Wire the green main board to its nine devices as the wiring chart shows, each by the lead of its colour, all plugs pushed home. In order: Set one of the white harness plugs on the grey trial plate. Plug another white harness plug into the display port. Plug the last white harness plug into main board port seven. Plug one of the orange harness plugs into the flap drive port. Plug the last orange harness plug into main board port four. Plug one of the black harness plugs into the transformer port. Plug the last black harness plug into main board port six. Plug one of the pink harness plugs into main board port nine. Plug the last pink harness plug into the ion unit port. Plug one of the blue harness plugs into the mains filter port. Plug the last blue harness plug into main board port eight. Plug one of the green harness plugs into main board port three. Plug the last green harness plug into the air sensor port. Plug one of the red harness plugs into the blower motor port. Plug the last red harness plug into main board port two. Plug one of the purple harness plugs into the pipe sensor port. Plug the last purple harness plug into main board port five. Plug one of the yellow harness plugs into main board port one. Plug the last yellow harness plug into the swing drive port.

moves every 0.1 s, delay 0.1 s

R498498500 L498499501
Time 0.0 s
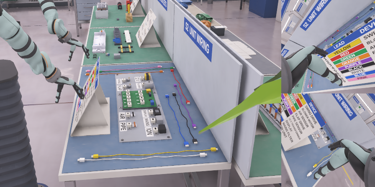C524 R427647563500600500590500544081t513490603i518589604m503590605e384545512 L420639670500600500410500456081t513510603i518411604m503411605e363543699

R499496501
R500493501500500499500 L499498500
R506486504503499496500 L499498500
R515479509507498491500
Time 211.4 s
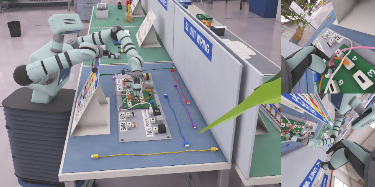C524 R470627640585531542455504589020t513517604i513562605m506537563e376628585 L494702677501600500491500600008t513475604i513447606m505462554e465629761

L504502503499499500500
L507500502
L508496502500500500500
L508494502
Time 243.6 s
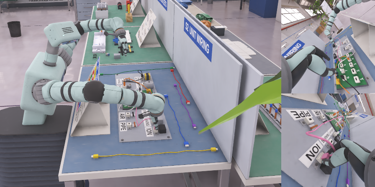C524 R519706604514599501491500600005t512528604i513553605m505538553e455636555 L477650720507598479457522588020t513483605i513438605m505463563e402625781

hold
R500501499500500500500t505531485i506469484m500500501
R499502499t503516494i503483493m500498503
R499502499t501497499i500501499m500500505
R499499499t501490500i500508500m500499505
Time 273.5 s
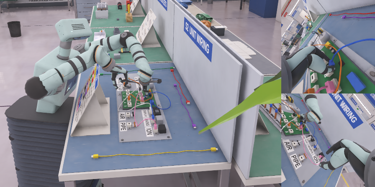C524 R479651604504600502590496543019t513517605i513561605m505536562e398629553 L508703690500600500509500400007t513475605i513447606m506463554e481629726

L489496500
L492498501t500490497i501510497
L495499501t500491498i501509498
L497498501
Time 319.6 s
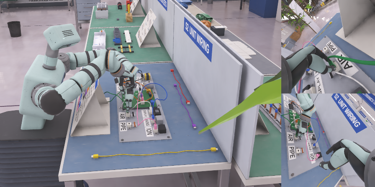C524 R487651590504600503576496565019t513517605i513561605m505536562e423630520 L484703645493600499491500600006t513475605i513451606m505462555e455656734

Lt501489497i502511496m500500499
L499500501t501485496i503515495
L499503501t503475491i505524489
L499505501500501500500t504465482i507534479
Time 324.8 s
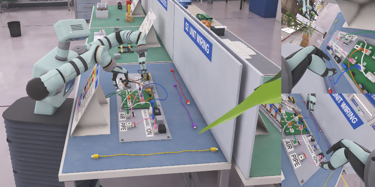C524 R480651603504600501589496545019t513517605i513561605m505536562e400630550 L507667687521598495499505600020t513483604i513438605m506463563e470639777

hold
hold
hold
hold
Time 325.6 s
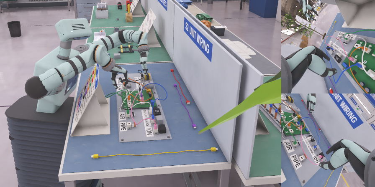C524 R479651604504600501590496543019t513517605i513561605m505536562e398630553 L509667688521598494502505600020t513483604i513438605m506463563e473639779

L503502513499496502500
L509505529498491505500
L516507543500487507500
L520508552504483507500
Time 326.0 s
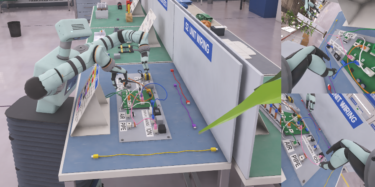C524 R479651604504600502590496543019t513517605i513561605m505536562e398630553 L511669693518598494495506600020t513483604i513438605m506463563e470640783

L522507555508482506500
L522506554510482505500
L523506553512481502500
L524507554515481499500
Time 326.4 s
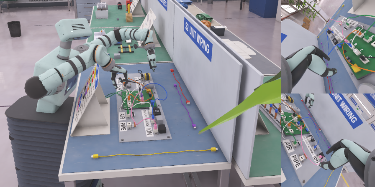C524 R479651604504600501590496543019t513517605i513561605m505536562e398630553 L520672717508599507470496595020t513483604i513438605m506463563e463639791

L524507554516481497500e495493502
L523507553515480495500
L523508553515479493500
L524510553515479492500
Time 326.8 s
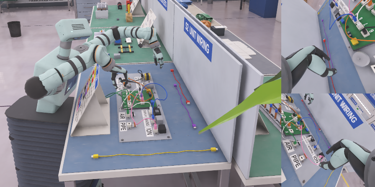C524 R479651604504600501590496543019t513517605i513561605m505536562e398630553 L529676738506596527447480582020t513483604i513438605m506463563e459637793

L524512553515478491500
L524513552514478489500
L523515552513478488500
L523516551513477487500
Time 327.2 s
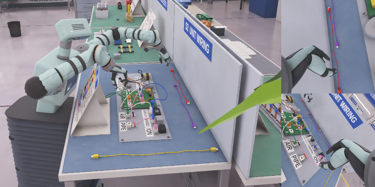C524 R479651604504600501590496543019t513517605i513561605m505536562e398630553 L540681763504588548421473555020t513483604i513438605m506463563e459639795

L523518551512477486500
L522520551510478486500
L521524550509478486500
L519526546508479486500e517517487
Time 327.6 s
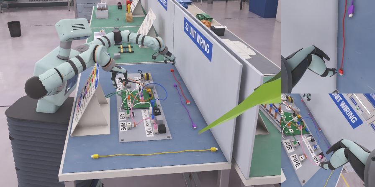C524 R479651604504600501590496543019t513517605i513561605m505536562e398630553 L550689786499578563404483520020t513483604i513438605m506463563e461644794

L514524535506486490500
L508519521504492494500
L503511510502496496500
L500504503
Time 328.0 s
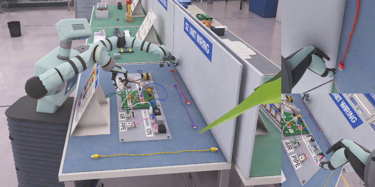C524 R479651604504600501590496543019t513517605i513561605m505536562e398630553 L557701805493572569400498492020t513483604i513438605m506463563e466650790

hold
hold
hold
hold
hold
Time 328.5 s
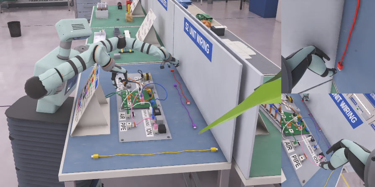C524 R479651604504600501590496543019t513517605i513561605m505536562e398630553 L557702806494572569400500491020t513483604i513438605m506463563e467651790

hold
hold
L499497499
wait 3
L499506506501499499500
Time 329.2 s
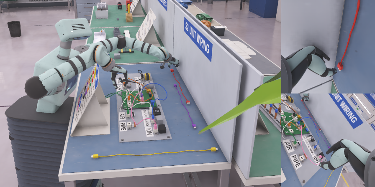C524 R479651604504600501590496543019t513517605i513561605m505536562e398630553 L558702806494572569400500491020t513483604i513438605m506463563e467651790

L500514512501498499500
L499517513
L498515511
L498512508
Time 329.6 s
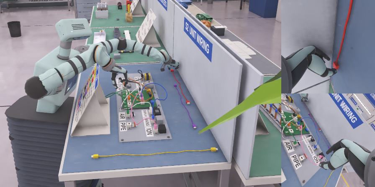C524 R479651604504600501590496543019t513517605i513561605m505536562e398630553 L558708810493571570401500489020t513483604i513438605m506463563e467654789

L498508505
L498503503
hold
Lt501499500
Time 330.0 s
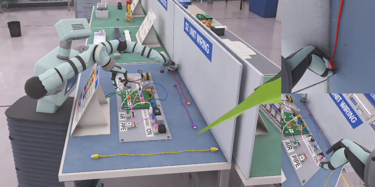C524 R479651604504600501590496543019t513517605i513561605m505536562e398630553 L558712812493571570401500489020t512483604i513438605m506463563e467656789

Lt501495499i501505499m500500499
Lt501490498i501509498m500500497
Lt501487498i501512498
Lt501488498i501511498m500500497
Lt501491498i501508498m500500497
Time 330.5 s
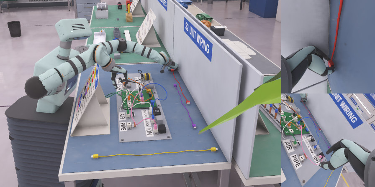C524 R479651604504600501590496543019t513517605i513561605m505536562e398630553 L558712812493571570401501489008t512475603i513445604m506463560e467656789

Lt501492498i501509498
Lt501491498m500500497
Li501510498
L498497500t501490498m500500497
L496485498499501500500i502511497
L494471495498504502500t501494498i501507498m500500498
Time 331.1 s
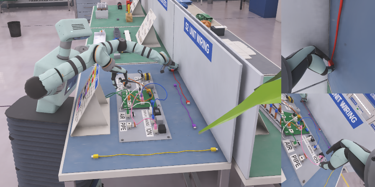C524 R479651604504600501590496543019t513517605i513561605m505536562e398630553 L557712812493571570401500490007t512474604i513446604m506463556e467656790

L487459487494510504500t501497499i501503499m500499498
L479451479489516506500t501496499i500505499m500499499
L473451473486521508500t501494499i501506499
L469456469485523508500t501492498i501508498
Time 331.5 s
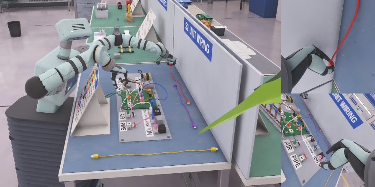C524 R479651604504600501590496543019t513517605i513561605m505536562e398630553 L553696807499577564400495504008t513475604i513446605m506462553e459646797

L467462466485524507500t501491497i501509497
L465466465485524507500t501489497i501510497
L463470463485524506500i501511497m500500499
L461474461486525505500t501488497
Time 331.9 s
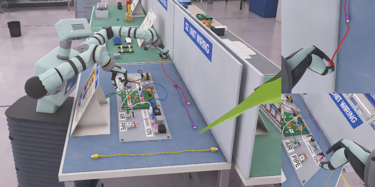C524 R479651604504600501590496543019t513517605i513561605m505536562e398630553 L539680792510589545409490541007t513474604i513446605m506462553e444638804

L460478460487525505500i502512497
L459483460488524505500i502512496
L458489459489525505500
L458496459491526506500
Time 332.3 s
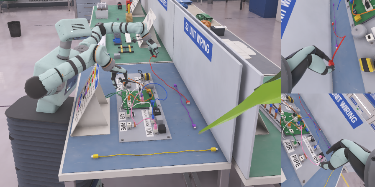C524 R479651604504600501590496543019t513517605i513561605m505536562e398630553 L524672776516595526428494569007t513474604i513446605m506462552e432634808

L459506460492527508500
L461517462493527509500
L467530468495525510500
L474541474496521510500
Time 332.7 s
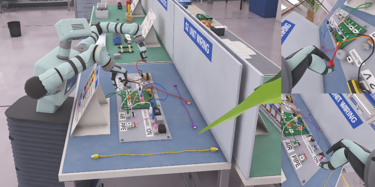C524 R479651604504600501590496543019t513517605i513561605m505536562e398630553 L504674756513599507464498593007t513474604i513447605m506462552e428633809

L483550482497516509500
L490553489498510507500
L496544495499505503500
L499530499499502501500
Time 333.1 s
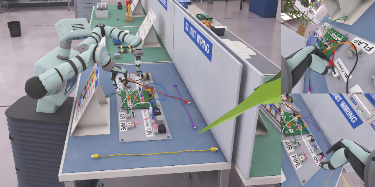C524 R479651604504600501590496543019t513517605i513561605m505536562e398630553 L496695747501600501488499599007t513474604i513447605m506462552e435636808

L499515500
L499505499t500490497i502509497
Lt499494499i501505499
Lt500496499i501504499m500500501
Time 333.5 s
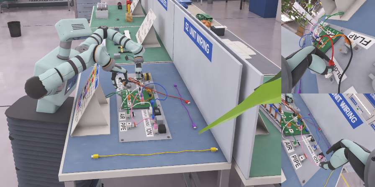C524 R479651604504600501590496543019t513517605i513561605m505536562e398630553 L496704747500600500490500600007t513474604i513447605m506462552e438639807

Lt500496499
Lm500500502
hold
hold
hold
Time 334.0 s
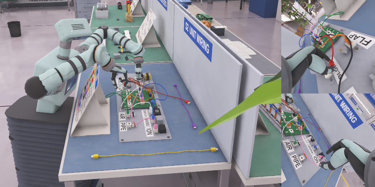C524 R479651604504600501590496543019t513517605i513561605m505536562e398630553 L496705747500600500490500600008t512475604i513446605m506462554e438639807

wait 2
L501500501500501500500
L503501501
L505501501
L507500501
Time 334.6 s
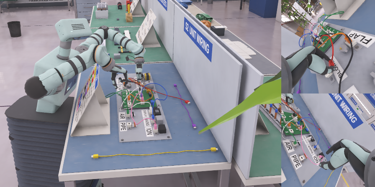C524 R479651604504600501590496543019t513517605i513561605m505536562e398630553 L498705747500600500491500600008t512475604i513446605m506462554e439639807

L508497501
L508494500
L508494500
L507495500
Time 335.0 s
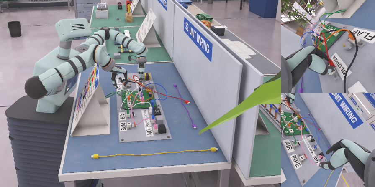C524 R479651604504600501590496543019t513517605i513561605m505536562e398630553 L501704747500600500491500600008t512475604i513446605m506462554e441640806

L506497501
L504498501
hold
Lt501494499i500505499
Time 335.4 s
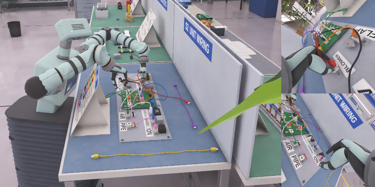C524 R479651604504600501590496543019t513517605i513561605m505536562e398630553 L504704748500600500491500600008t512475604i513446605m506462554e443641806

L499496500
L499494500
L499494500
L500494500
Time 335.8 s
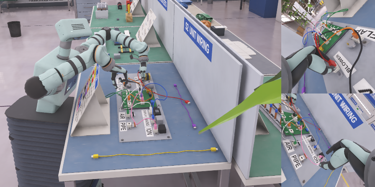C524 R479651604504600501590496543019t513517605i513561605m505536562e398630553 L504702748500600500491500600008t512474604i513446605m506462554e443641806

L503495500
L506497500
L505499500
hold
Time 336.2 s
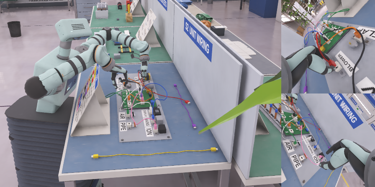C524 R479651604504600501590496543019t513517605i513561605m505536562e398630553 L506701748500600500491500600008t512474604i513446605m506462554e444641805

hold
hold
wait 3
L498499500501500497500
L498500500501500494500
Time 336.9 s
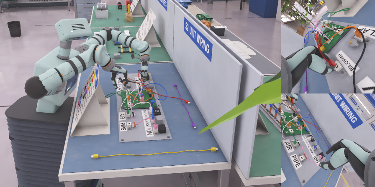C524 R479651604504600501590496543019t513517605i513561605m505536562e398630553 L506702748500600500491500600008t512474604i513446605m506462554e444641805

L498501500500500495500
L498502500
L499502500
L499502500
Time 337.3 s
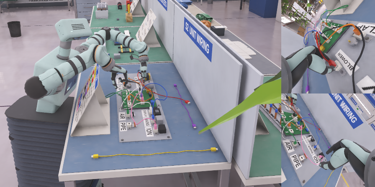C524 R479651604504600501590496543019t513517605i513561605m505536562e398630553 L506703748506600501491500600008t512474604i513446605m506462554e442641806

hold
L499500500t501493498i501508498
Lt501491498i501509498m500500499
Lt502490497i502510497
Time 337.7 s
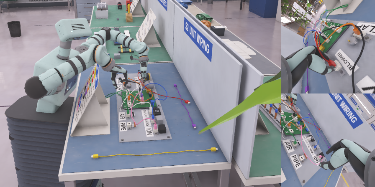C524 R479651604504600501590496543019t513517605i513561605m505536562e398630553 L506703748506600501491500600008t512474604i513446605m506462554e443641806

Lt502486495i502514495
L499503501t503476490i504524490
L499505501500501500500t505467483i506532483
L499505501500505500500
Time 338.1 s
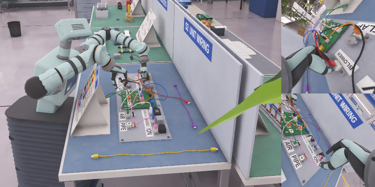C524 R479651604504600501590496543019t513517605i513561605m505536562e398630553 L506703748506600501491500600007t512474604i513447605m506462553e443641806

L498506502500508500500
L498507501501502501500
L497507500501493501500t505468484m500500499
L498506500500489500500
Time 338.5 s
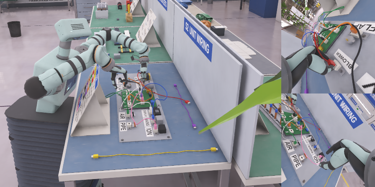C524 R479651604504600501590496543019t513517605i513561605m505536562e398630553 L506704748506600500496500600005t512472603i513446605m506462553e444642805

L500505500500491500500
L501504501500499500500
L501503501500506500500
L500504501500508501500
